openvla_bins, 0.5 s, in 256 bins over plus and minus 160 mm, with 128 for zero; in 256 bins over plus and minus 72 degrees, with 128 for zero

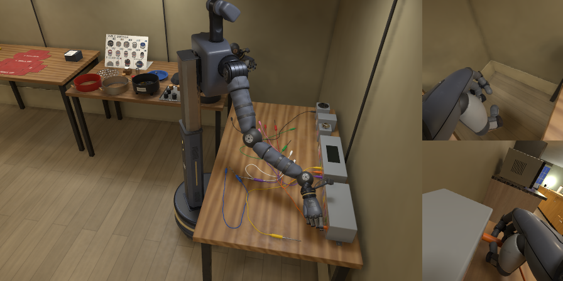R 471 380 1401, 28 94 19, -19 25 -95, 1, tips 15 36 105, 18 57 108, 7 45 63, -10 43 56, -22 42 51. L 287 -487 2318, 24 90 36, -72 42 -55, 12, tips 17 -27 107, 17 -66 108, 6 -44 74, -10 -40 66, -21 -39 60. Base. Camera 2032, -1 -80 -60

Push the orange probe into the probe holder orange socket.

131 128 127 128 128 128 0 128 128 128 128 128 128 128 128 128 128 128 128 128 128 128 128 128 128 128 128 128 33 128 128 128 128 128 128 128 128 128 128 128 128 128 128 128 128 128 128
